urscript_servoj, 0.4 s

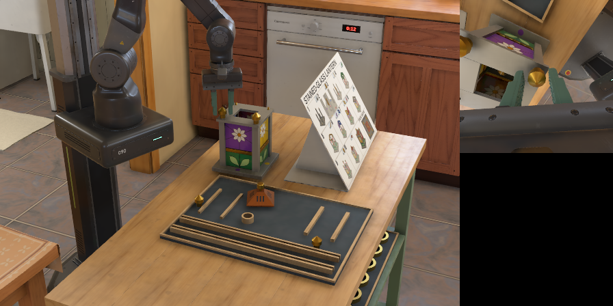R joints -42 23 115 0 41 78, 345 172 195, 0 0 -100, -58 -81 0, 34. Torso joints 487. Base. Camera 1669 -991 958, -66 59 -46, 67 74 -1
servoj([-0.7414, 0.4093, 2.0119, -0.0020, 0.7181, 1.3629])
rq_move(176)
set_torso([0.487])
set_base([0.000, 0.000, 0.0000])

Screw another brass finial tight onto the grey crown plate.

servoj([-0.7393, 0.4096, 2.0123, 0.0004, 0.7169, 0.4140])
